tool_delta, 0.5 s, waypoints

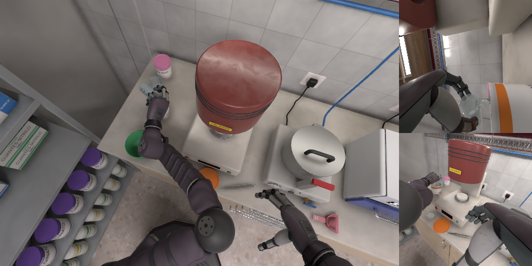R 184 590 -25, -42 91 4, 10 0 100, 114, tips 15 -25 137, 21 110 140, 4 110 141, -13 110 136, -28 111 118. L -189 681 458, -45 31 84, -67 50 -55, 42, tips 15 -11 140, 25 -69 140, 6 -68 140, -9 -37 57, -23 -35 52. Camera 828, 1 92 39, 100 -1 0

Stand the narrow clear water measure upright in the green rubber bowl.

R500500500t500500500i500500500m500500500r500500500l501500501 L496500507484532489486t500480497i498508498m500510497r500500500l500500500
